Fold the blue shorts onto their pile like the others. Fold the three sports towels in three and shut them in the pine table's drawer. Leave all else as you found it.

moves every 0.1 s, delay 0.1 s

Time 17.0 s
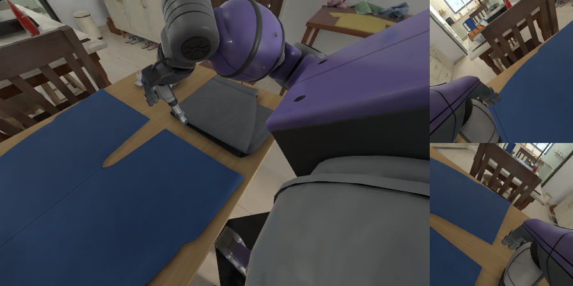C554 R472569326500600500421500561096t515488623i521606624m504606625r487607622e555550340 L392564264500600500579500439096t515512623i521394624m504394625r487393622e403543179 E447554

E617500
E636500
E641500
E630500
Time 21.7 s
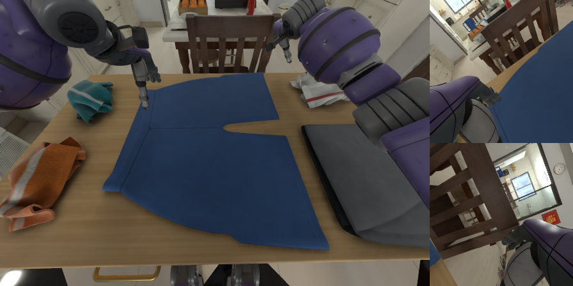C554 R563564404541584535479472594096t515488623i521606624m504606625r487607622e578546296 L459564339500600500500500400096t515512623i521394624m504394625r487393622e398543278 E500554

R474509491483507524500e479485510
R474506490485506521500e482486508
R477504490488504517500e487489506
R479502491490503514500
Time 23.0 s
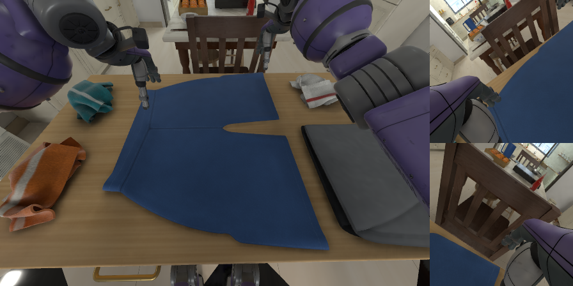C554 R545569396500600500498500600096t515489623i521605625m504606625r488606622e565538301 L458565340500600500500500400096t515511623i521395625m504394625r487394622e398543278 E500554

R500505500t500512503i500490502m500494500r500494500 L492508515t500487502i500508502m500503500r500506500
R500506500t500500499i500498500m500500499r500498500 L490509517500499500500t500500499i500502500m500500499r500502500
R500506501t500502500i500496500m500496500r500495500 L491508518t500498500i500504500m500504500r500505500
R500506501t500499499m500495500r500496500 L491508517i500502499r500504500
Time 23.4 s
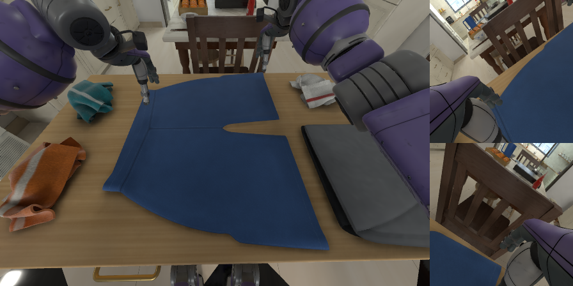C554 R545571396500600500498500600087t515498625i521597626m504602625r488600622e566539301 L455568347500600499501499400088t515503625i521402626m504397625r488400622e398544278 E500554

R500506500t500502499i500497499r500495500 L491509517t500497500i500503500m500505500r500505500
R500506500t500503499i500497499m500495500r500495500 L491509517t500495499i500504500m500505500r500505500
R501506500t500503500i500497500m500495500r500495500 L491509517t500494499i500504500m500505500r500505500
R500506500t500505500i500495500m500495500r500495500 L491509517501499500500t500498499i500504500m500505500r500505500
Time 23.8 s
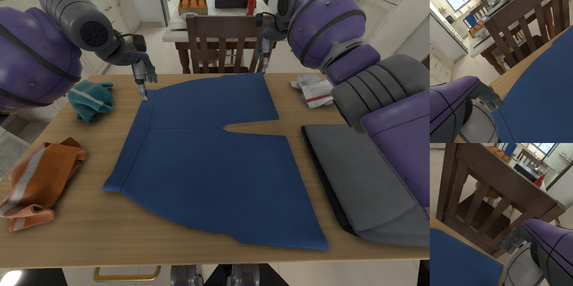C554 R545574396500600500498500600080t515499624i521594625m504595625r488594622e565540301 L451571354500600499501499400079t515499625i521406626m504404625r488406622e399546279 E500554

R500506500t500506500i500494500m500495500r500495500 L491509516t500496500i500504500m500505500r500505500
R500506500t500504500m500495500r500495500 L491509517t500496500i500504500m500505500r500505500
R500506501t500504500i500495500m500495500r500495500 L491508517t500495500i500504500m500505500r500505500
R500506501t500505500i500495500m500495500r500495500 L491508517t500496500i500504500m500505500r500505500
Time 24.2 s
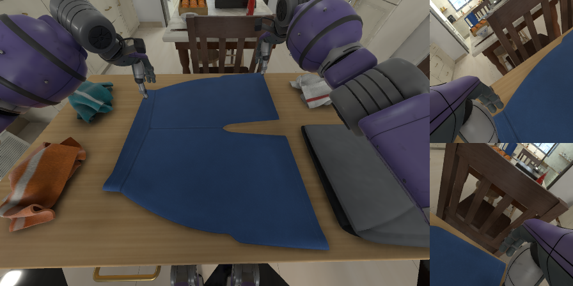C554 R545576396500600500498500600068t515505624i521588625m504589625r488587622e566541301 L447575361500600500502500400069t515495625i521411626m504410625r488412621e401547280 E500554

R500505500i500494500m500495500r500495500 L491508516t500496500i500504500m500505500r500505500
R500504500t500504500m500495500 L493507513500499500500t500496500i500504500m500505500
R500503500m500499500 L495505509t500496500i500504500m500505500
R500502500t500514499i500492500m500496499 L497502505t500494500i500503500m500502500
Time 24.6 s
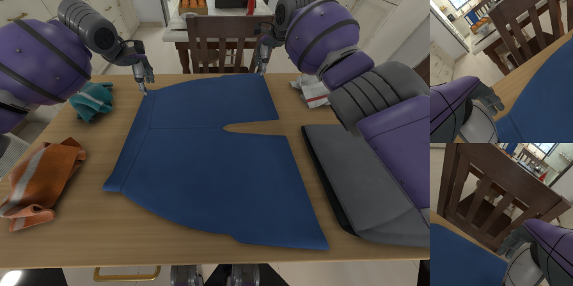C554 R545578396500600500498500600057t515510624i521582625m504583625r488582622e565542301 L444578366500600500502500400059t515490624i521416626m504416625r488418622e403548281 E500554

Rt500501500i500500501m500499500 Lt501481498i500511499m500506499
Rt500506500i500497500m500497500 Lt500496500i500502500m500502500
Rt500495500i500504500m500500501 Lt500504500i500499500m499500500
L500500500m500498500
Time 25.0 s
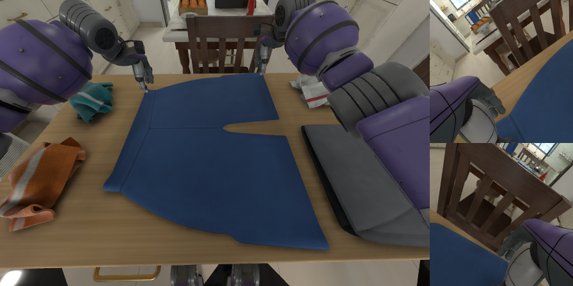C554 R545578396500600500498500600049t515516624i521578626m504581625r488582622e565543301 L444578367500600500502500400042t516479624i521423625m504421625r488418622e403548282 E500554

Rm500501500
R500501500 L500501500
R500505501 L500505500
R500510501499500500500 L499510501
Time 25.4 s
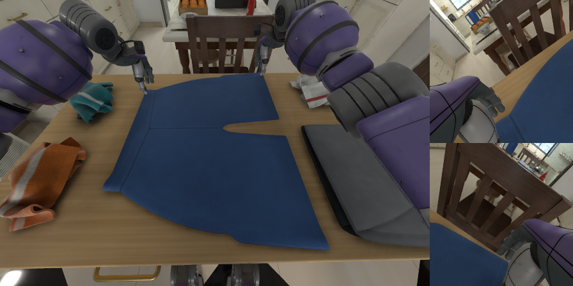C554 R545579396500600500498500600054t515512624i521581625m504581625r488582622e565543301 L444579367500600500502500400053t515487624i521419625m504419625r488418622e403548282 E500554

R501514502 L499515501
R501515502 L499516501e499504498
R500514501 L499514501e498502498
R500510501 L499508501
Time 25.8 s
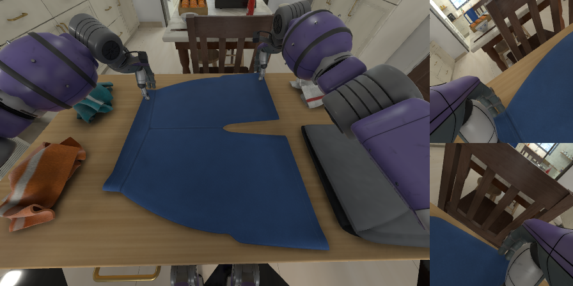C554 R546584397500600499498501600054t515512624i521581625m504581625r488582622e564543301 L443584368500600500502500400053t515487624i521419625m504419625r488418622e403550281 E500554

L500505500
R500501500 L500502500
hold
hold
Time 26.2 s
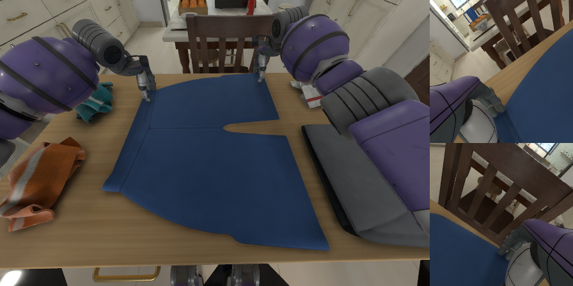C554 R546586397500600500498500600054t515512624i521581625m504581625r488582622e563544301 L443586368500600500502500400053t515487624i521419625m504419625r488418622e403550281 E500554

R500501500
R500502500 L500501500
R500503500 L500503500
R500503500 L500504500
R500503500 L500504500
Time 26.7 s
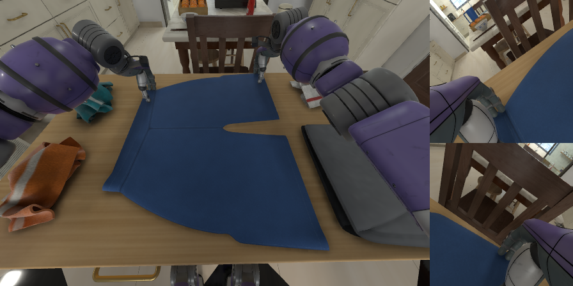C554 R546586397500600500498500600054t515512624i521581625m504581625r488582622e563545301 L443586368500600500502500400053t515487624i521419625m504419625r488418622e403550281 E500554

R500504500 L500503500
R500504500 L500504500
R500504500 L500504500
R500504500 L500504500
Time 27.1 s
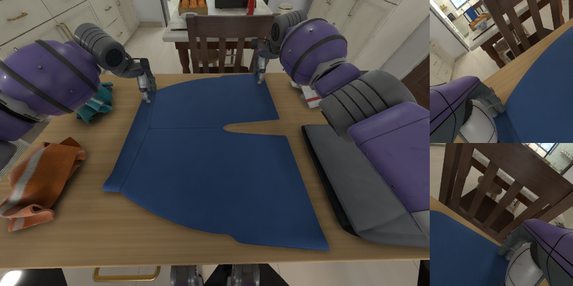C554 R546588397500600500498500600054t515512624i521581625m504581625r488582622e563545300 L443588368500600500502500400053t515487624i521419625m504419625r488418622e403551280 E500554

R500504500 L500505500m500499501
Lt500501500
R500504500
R500505500t500502500i500499500r500497500 Lt500498500i500501500m500500501r500503500
R500505499t500512500i500494500m500497500r500494500 L500504499t500490500i500505500m500502500r500506500
R500505498t501524496i500487498m500494499 L500504498t501478497i500511499m500506499r500506500
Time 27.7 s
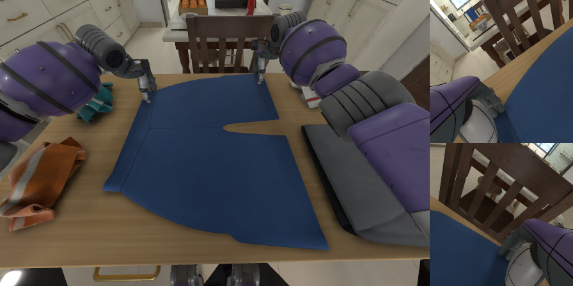C554 R546588397500600500498500600054t515512624i521581625m504581625r488580622e563546301 L443588368500600501502500400053t515487624i521419625m504419625r488419622e403551281 E500554

R501505497t503538490i500479496m500489498r500496500 L500505498t503464490i500520496m500511497
R501505497t504541484i499476494m500486497r500495500 L500505498t504459485i500524494m500514497r500505500
Rt502525490m500488498r500493500 L499504498500501501500t503474490m500512498r500507500
R501503497t501509497i500490498r500493500 L499502497t501490497i500510498r500507500
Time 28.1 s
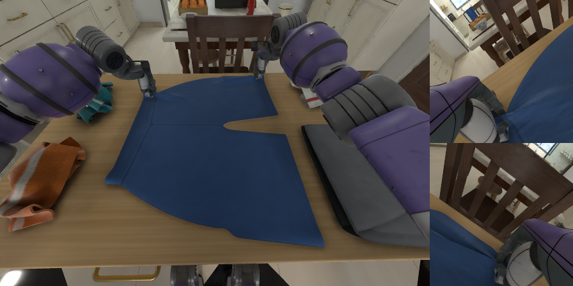C554 R546588396500600500498500600002t517548616i520563622m504568622r488574622e565547300 L443588367500600500502500400004t518453616i521437623m504432622r488426622e403551280 E500554

R501504497t500496503i500496500m500500501r500497500 L499503497t499503502i499504500m500501501r500503500
R501504497t498483507i501503502m500504503 L499503497t498516506i499498501m500497502
R501504497t497476508i500507502m500506503r500502500 L499504497t497523507i500494502m500496502r500498500
R501505497t498478507i501506502m500502502r500499500 L499505497t498520506i500496502m500498502r500501500
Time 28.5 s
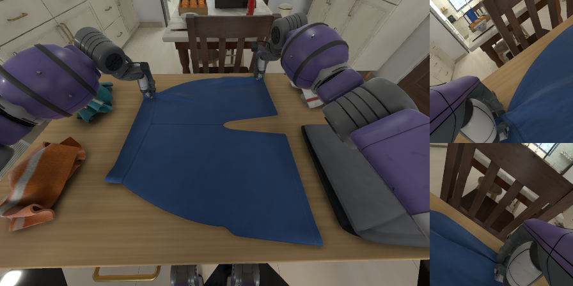C554 R546588395500600500498500600009t516541620i521563624m504566624r488569622e566548299 L443588366500600501501501400011t517460620i521435624m504433624r488431622e402551279 E500554

R501505497t499484504i500505502m500502502 L499505497t498515504i500496502m500499502
R500506497t500496501i500500501m500498501r500496500 L499505497t499505502i500501501m500502501r500504500
R500506497t500505499i500498500m500499500r500494500 L499506497t500494499i500503499m500501500r500506500
R501507497t501516496i500493498m500497499 L499506497t502480494i500511497m500505498r500506500
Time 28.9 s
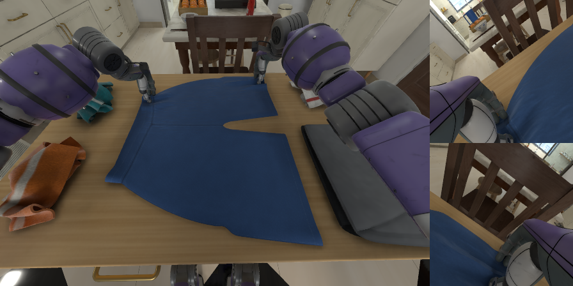C554 R545588395500600501498499600026t515527624i521568626m504567625r488567622e567549299 L443588365500600501501501400025t515472624i521433626m504432625r488433622e401551279 E500554

R501506497t503528491i500486496m500494498 L499506497t504467487i499518494m500509497
R501505497t505535483i499480492m500490496 L500504497t505464482i499521492m500511496
R501505496t504531483i499480492m500490496r500498500 L500503497i499519492m500509497r500502500
Rt504526485i499480492m500491497r500498500 L499504497t504473484i500520492m500509497
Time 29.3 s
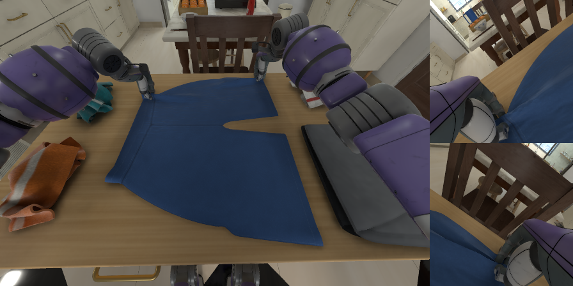C554 R546588393500600500498500600001t517546619i521561624m504562623r488563622e568550298 L443588364500600501501501400002t516456620i520439624m504438623r488438622e401551278 E500554

R501504497 L499504497t504473484i500521491r500502500
R501505497t504526485i499478491m501491497r500498500 L499505497t504472484i500522491m501509497r500503500
R501505496t504526484i499477491m501490497r500497500 L500505497i498523491m501509497
Rt504526484 L500505497t504471483m501510496
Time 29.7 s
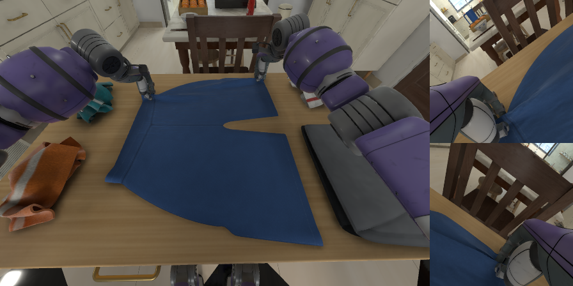C554 R545588393500600501498499600000t516548619i519562624m504561624r488561622e570551298 L443588364500600501502501400001t518455620i523439624m504439624r488441622e400552278 E500554

R502506497t505527483i501476490m500489496r500498500 L500505497i498524490m500510496r500502500
R501506497i501475490r500498500 L498505497t505471483i503525490
Rt505528483
R502505498 L500506498i500526489m501510496r500501500
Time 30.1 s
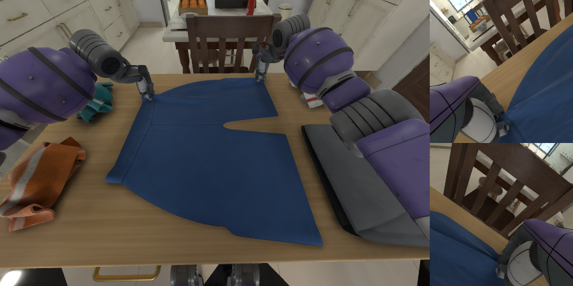C554 R545588392500600501498499600000t514547620i515562625m503560624r488558622e571552297 L443588363500600502502502400000t519454620i523438625m504440624r488443622e400552277 E500554

Rm502490496r500499500 L501506499t501471482r500501500
Rt506529482 Lm500511496
Ri504474489m502489495 L500505499t501470482r500501500
hold
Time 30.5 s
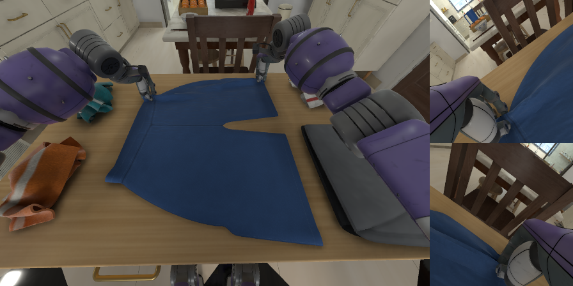C554 R546588391500600501498499600000t515548620i516562625m504560624r488557622e571552297 L443588363500600502502502400000t520454620i526439625m504441624r488444622e400552277 E500554

Lr500501500
Rt504529482r500499500 Li494526489m501511495
Rt504529482 Lt501470481
Lr500501500
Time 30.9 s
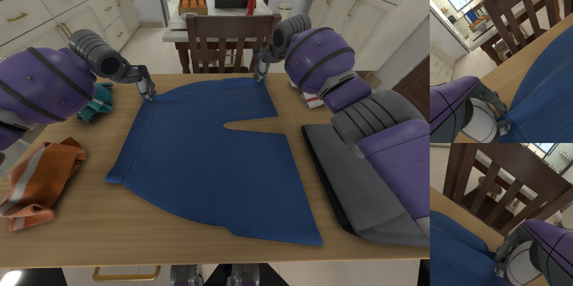C554 R546588391500600501498499600000t517548620i524561625m505560624r488556622e571552297 L443588362500600501501501400000t518454621i523438626m504442624r488445622e400552277 E500554

Lt503469481i498528488
Rm500488495
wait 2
R499500499500500500500 L499503499499499500500r500501500
R499492498501500500500r500499500 L499500499500499500500
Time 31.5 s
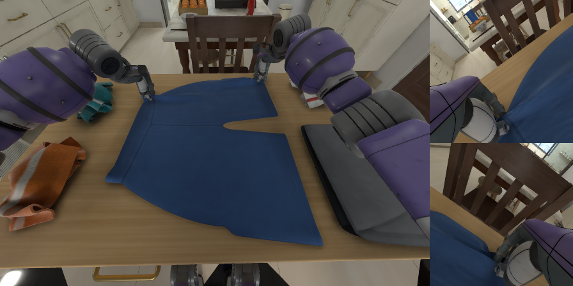C554 R546588391500600501498499600000t517548620i524561625m505560625r488556622e571552297 L443588363500600502501502400000t517454621i521438626m504442624r488445622e400552277 E500554

R500482497502500500500t504529481m499487494 L499496498502500501500m501510495
R500473496503500500500 L499492497503500501500i498529487
R500470494504500500500i495476489 L500489497504500500500
R500470493505500500500 L500489497504499500500
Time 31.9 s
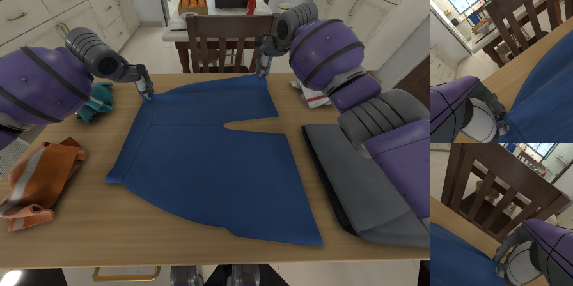C554 R546580390500600504498496600000t515548620i524559625m503560625r488555622e574551296 L443586361500600504502504400000t518454621i522438626m504442624r488446622e399551276 E500554

R500471491505500500500 L499490497504499500500
R500471489505500500500t506529482i497475489 L500490497504500500500
R500472488505500500500 L500491497505500500500
R500473487505500500500t506530481 L500491497505500500500
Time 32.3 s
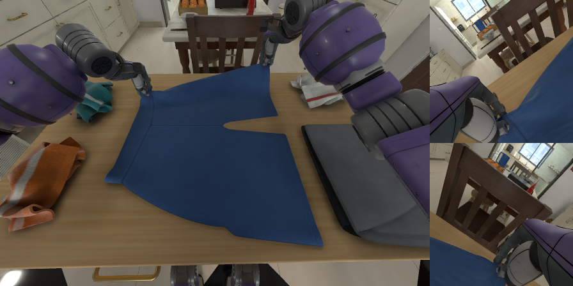C554 R546570387500599511498489599000t514548620i522560625m503560625r488555622e579550295 L443582361500600510503510400000t518454621i522438626m504442624r488446622e397551274 E500554

R500474485505500500500i499474488m502487494r500499500 L499491497506500500500
R500475484505500500500e514496494 L500491497506500501500
R500476483505500500500e515496493 L500492496506500501500
R500476482506499501500 L500492496506500500500
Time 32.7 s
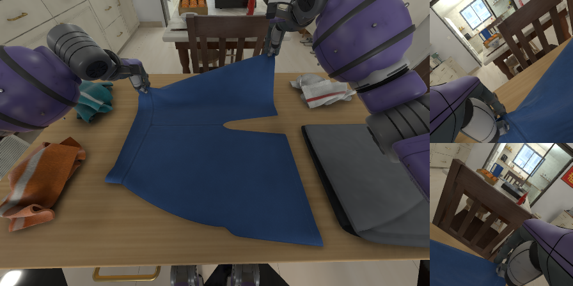C554 R546559381500598518498482598000t514548620i521560626m503560625r488554622e584549292 L443578360499598518502518402000t518454621i522438626m504442624r488446622e395550272 E500554

R500478480506499501500 L500492496506500500500
R501479480506500500500 L500492496506500500500
R500484483505500500500 L500494497505500500500
R500489487503500500500 L500496497504500500500
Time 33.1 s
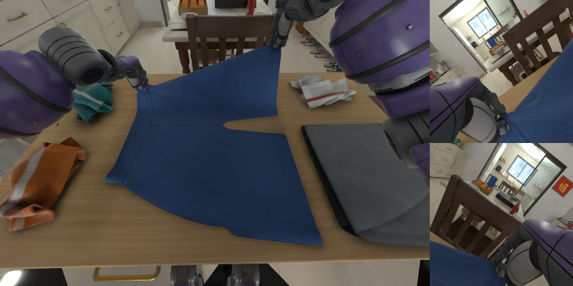C554 R546548373500596528498472596000t514548620i522560626m503560625r488554622e589549289 L443574358499596527502527404000t518454621i522438626m504442624r488446622e392550269 E500554

R500495493t507530481 L500498499
hold
R500499500500500500500
hold
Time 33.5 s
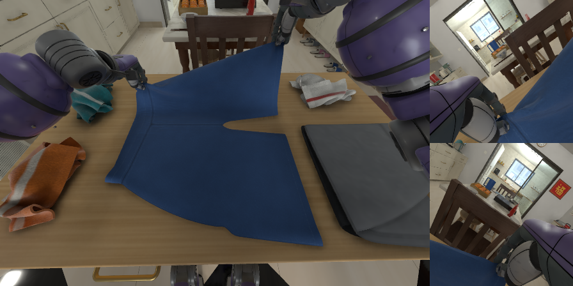C554 R546547370499596530498470595000t514549620i522560626m503560625r488554622e591549288 L443574358499596530502530404000t518454621i522438626m504442624r488446622e392550268 E500554

hold
Rm502486494 Lm500511495
hold
L499500499
Rt506531480i497473487r500499500 Lt503469480
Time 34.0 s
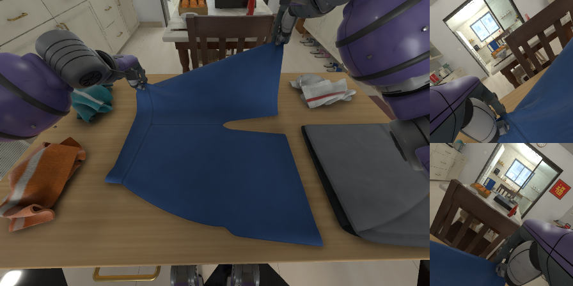C554 R545546370499595530498470595000t514549621i522560626m504560626r488554622e591549288 L443574358499596529502529404000t518454621i522438626m503442624r488446622e392550268 E500554

Lm502511495
hold
hold
hold
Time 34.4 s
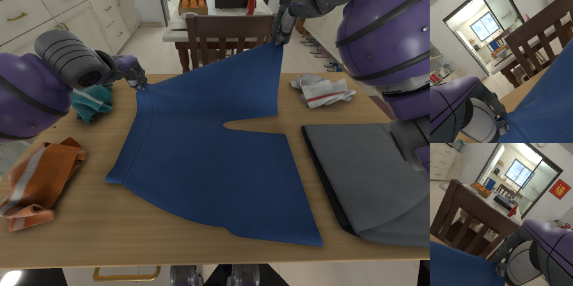C554 R545546370499595530498470595000t515549621i524559626m504560626r488553622e591549288 L443574358499596529502529404000t518454621i522438626m504442624r488446622e392550267 E500554

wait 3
B496500500
B486500500
B471500500
B457500500
B445499501
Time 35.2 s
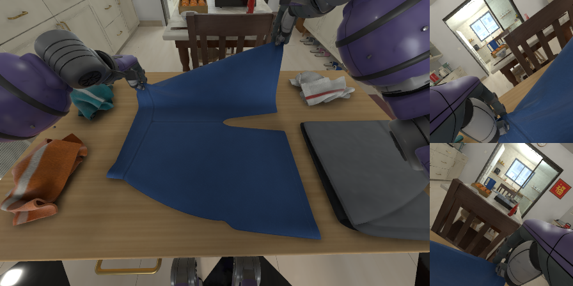C555 R546547370499596529498471596000t515549621i524559626m504560626r488553622e591549287 L443574358499596529502529404000t518454621i522438626m504442624r488446622e392550266 E500554

B438499501
L500499499 B435499501
B435499500
B440499500
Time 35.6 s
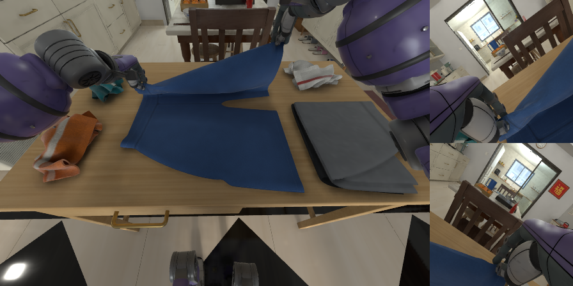C554 R545546370499595530498470595000t515549621i524559626m504560626r488553622e591549288 L443574358499596529502529404000t518454621i522438626m504442624r488446622e391550267 E500554

B447499500
B458499500
B470500500
B485500500
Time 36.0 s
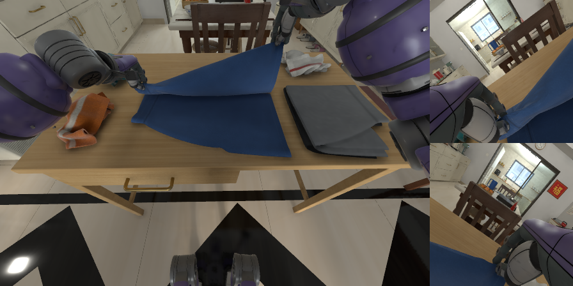C554 R545546370499595530498470595000t515549621i524559626m504560626r488553622e591549289 L443574358499596530502530405000t518454621i522438626m504442624r488446622e392550268 E500554

hold
hold
hold
hold
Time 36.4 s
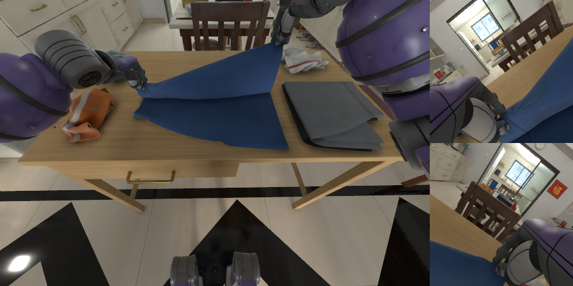C554 R546547370499595530498470595000t515549621i524559626m504560626r488553622e591549288 L443574358499596529502529404000t518454621i522438626m504442624r488446622e392550267 E500554

hold
hold
hold
hold
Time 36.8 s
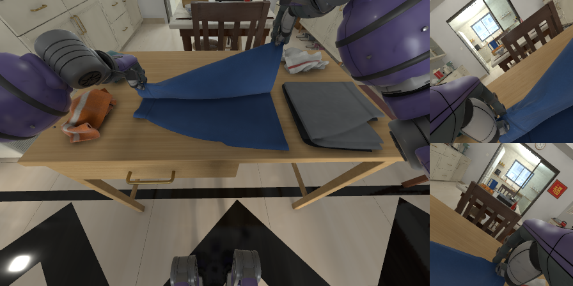C554 R545546370499595530498470595000t515549621i524559626m504560626r488553622e591549288 L443574358499596529502529404000t518454621i522438626m504442624r488446622e392550267 E500554

hold
hold
hold
hold
